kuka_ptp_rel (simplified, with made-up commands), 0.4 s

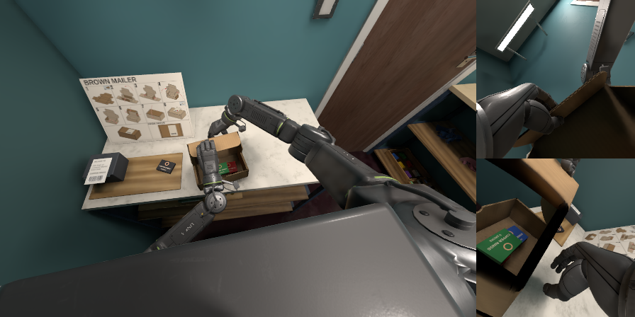R joints 55 13 -62 55 86 -65 -65, 561 -12 87, 0 0 -100, -3 100 0, 28, tips 13 19 104, 18 59 105, 4 59 105, -10 59 102, -23 62 92. L joints 3 16 -56 105 -101 -58 99, 463 19 200, 96 0 -29, -29 1 -96, 0, tips 13 -35 103, 17 -48 102, 3 -46 105, -11 -46 102, -23 -48 91. Torso joints 815. Base. Camera 118 -13 669, 50 -10 -86, -19 -98 0

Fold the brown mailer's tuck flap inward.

R: PTP_REL {A1 -0.74, A2 -0.63, A3 -2.62, A4 1.02, A5 0.11, A6 2.72, A7 1.63}
R: GRIP(17.1)
R: SET_thumb({thumb_x -0.1, thumb_y 4.4, thumb_z 0.0})
R: SET_index({index_x 0.0, index_y -7.1, index_z 0.0})
R: SET_middle({middle_x 0.1, middle_y -6.7, middle_z -0.1})
R: SET_ring({ring_x 0.0, ring_y -6.2, ring_z 0.0})
R: SET_little({little_x 0.4, little_y -8.4, little_z 0.1})
L: PTP_REL {A1 -1.68, A2 0.80, A3 -3.72, A4 -2.91, A5 -7.52, A6 -5.36, A7 6.00}
